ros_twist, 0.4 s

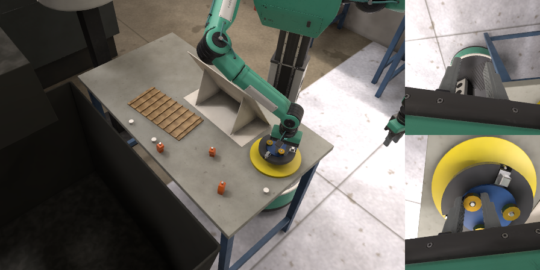R 459 137 951, 0 -1 -100, 8 -100 1, 25. L 270 517 1006, 0 0 -100, 75 -66 0, 35. Base. Camera 1337 211 2023, -58 -29 -76, -44 90 -1

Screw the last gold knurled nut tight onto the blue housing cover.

right_twist: {linear: {x: 0.001, y: -0.001, z: 0.000}, angular: {x: 0.00, y: 0.00, z: -0.60}}
right_gripper: {position: 0.000}
left_twist: {linear: {x: 0.000, y: 0.000, z: 0.000}, angular: {x: 0.00, y: 0.00, z: 0.00}}
left_gripper: {position: 0.035}
cmd_vel: {linear: {x: 0.000, y: 0.000}, angular: {z: 0.000}}
